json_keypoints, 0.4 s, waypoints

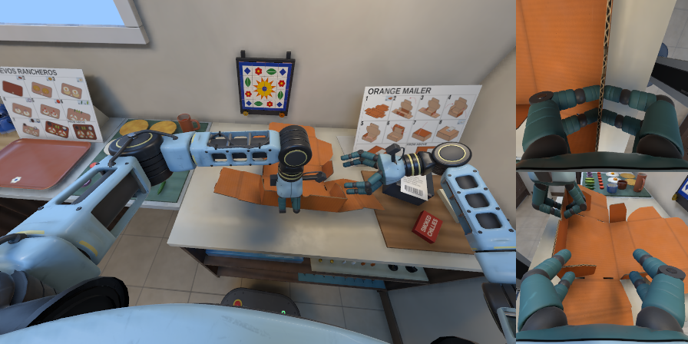R 494 -219 141, 5 87 -50, 100 -2 7, 83, tips 19 -50 131, 19 50 131, -19 50 131, -19 -50 131. L 399 -39 98, -2 -6 -100, -99 -15 3, 0, tips 19 6 106, 19 -6 107, -19 -8 110, -19 4 107. Base. Head 8 52. Camera 128 8 578, 61 9 -79, 14 -99 0
{"right": {"points": [487.9, -322.9, 200.9, 442.9, -217.9, 137.6, 546.0, -220.3, 144.5], "thumb": [18.7, -49.6, 131.0], "index": [18.6, 50.1, 130.9], "middle": [-18.6, 49.8, 131.0], "ring": [-18.6, -50.0, 131.0]}, "left": {"points": [401.8, -32.5, 217.6, 389.3, -40.7, 98.1, 409.0, -37.7, 97.5], "thumb": [18.6, 6.5, 106.2], "index": [18.6, -5.7, 106.8], "middle": [-18.6, -7.9, 110.2], "ring": [-18.6, 4.4, 107.4]}, "base": [0.0, 0.0, 0.000], "head": [0.140, 0.907]}

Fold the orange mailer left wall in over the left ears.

{"right": {"points": [488.2, -323.4, 202.0, 442.9, -218.4, 138.7, 546.3, -220.8, 145.6], "thumb": [18.7, -49.8, 131.0], "index": [18.6, 50.6, 131.2], "middle": [-18.6, 49.6, 131.0], "ring": [-18.6, -50.6, 130.7]}, "left": {"points": [370.4, 21.0, 178.6, 391.4, 8.3, 60.7, 410.7, 10.3, 65.7], "thumb": [18.6, -6.4, 94.5], "index": [18.6, 11.3, 90.8], "middle": [-18.6, 11.0, 89.7], "ring": [-18.6, -10.7, 93.2]}, "base": [-0.1, 0.1, 0.000], "head": [0.137, 0.908]}
